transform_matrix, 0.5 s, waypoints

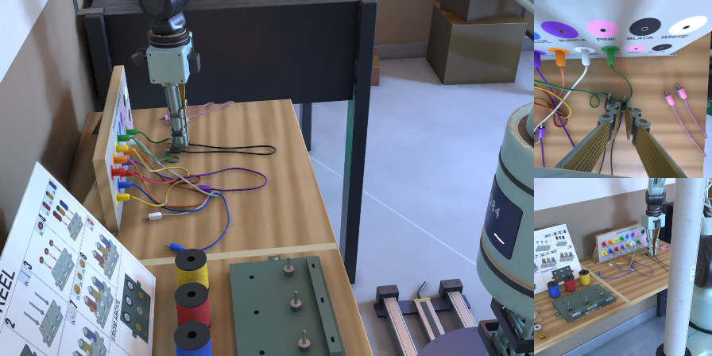R 756 -408 27, 0 0 -100, -15 -99 0, 11. Base. Camera 649 901 766, -6 -83 -56, -100 9 -2
matrix: 0.989 -0.149 -0.004 0.756 -0.149 -0.989 -0.003 -0.408 -0.004 0.004 -1.000 0.027; gripper: 0.011
base: 0.000 0.000 0.000

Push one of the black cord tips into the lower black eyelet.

matrix: 0.989 -0.149 -0.004 0.733 -0.149 -0.989 -0.003 -0.409 -0.004 0.004 -1.000 0.049; gripper: 0.000
